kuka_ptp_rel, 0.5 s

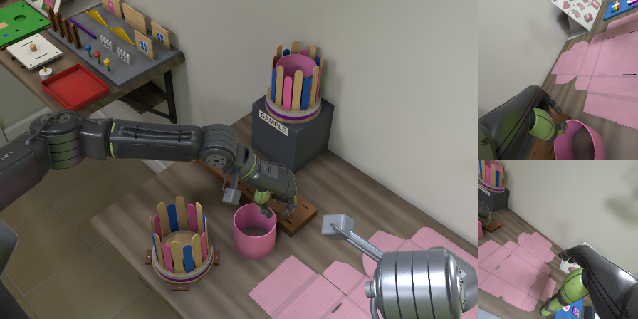R joints 91 66 -52 111 -101 99 -140, 453 -319 399, 0 0 -100, 100 0 0, 96, tips 15 -12 123, 21 106 124, 4 106 125, -13 107 122, -28 104 102. L joints 72 25 -79 76 68 -49 9, 605 37 119, 4 -4 -100, -74 67 -6, 8, tips 15 -30 124, 15 -63 125, 6 -44 74, -10 -40 66, -22 -39 60. Torso joints 427. Base. Camera 72 -393 1015, 48 49 -73, 71 -70 0

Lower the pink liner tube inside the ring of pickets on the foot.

L: PTP_REL {A1 -1.15, A2 -0.23, A3 -0.27, A4 -0.71, A5 -0.57, A6 0.90, A7 -0.36}
L: GRIP(2.5)
L: SET_thumb({thumb_x 0.0, thumb_y -3.8, thumb_z 0.0})
L: SET_index({index_x 0.1, index_y 5.1, index_z 0.4})
